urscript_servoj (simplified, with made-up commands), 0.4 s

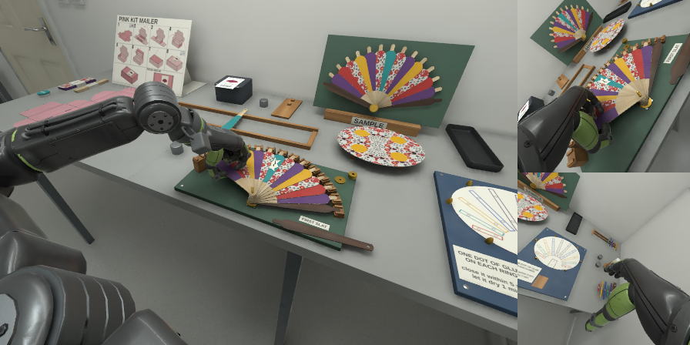R joints 143 63 -97 85 97 -98 22, 439 -385 1163, 0 0 -100, 100 0 0, 96, tips 15 -12 123, 21 106 124, 4 106 125, -13 107 122, -28 104 102. L joints 110 94 -96 128 84 -64 20, 392 342 902, 6 -2 -100, -96 28 -6, 10, tips 17 -28 107, 18 -63 108, 6 -44 70, -9 -41 62, -21 -40 56. Torso joints 272. Base. Head 35 40. Camera 89 49 1251, 63 44 -64, 58 -82 0
right: servoj([2.4968, 1.0937, -1.6955, 1.4815, 1.6895, -1.7074, 0.3885])
right: rq_move(0)
right: set_thumb([0.015, -0.012, 0.123])
right: set_index([0.021, 0.106, 0.124])
right: set_middle([0.004, 0.106, 0.125])
right: set_ring([-0.013, 0.107, 0.122])
right: set_little([-0.028, 0.104, 0.102])
left: servoj([1.9269, 1.6349, -1.6797, 2.2317, 1.4746, -1.1124, 0.3554])
left: rq_move(228)
left: set_thumb([0.017, -0.028, 0.107])
left: set_index([0.018, -0.063, 0.108])
left: set_middle([0.006, -0.044, 0.070])
left: set_ring([-0.009, -0.041, 0.062])
left: set_little([-0.021, -0.040, 0.056])
set_torso([0.272])
set_base([0.000, 0.000, 0.0000])
set_head([0.6163, 0.6932])

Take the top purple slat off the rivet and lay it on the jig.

left: servoj([1.9417, 1.6237, -1.6530, 2.2139, 1.5202, -1.1399, 0.3203])
left: rq_move(235)
left: set_thumb([0.017, -0.029, 0.106])
left: set_index([0.018, -0.060, 0.107])
left: set_middle([0.006, -0.043, 0.070])
left: set_ring([-0.010, -0.041, 0.062])
left: set_little([-0.021, -0.040, 0.055])
set_base([0.000, 0.000, -0.0001])
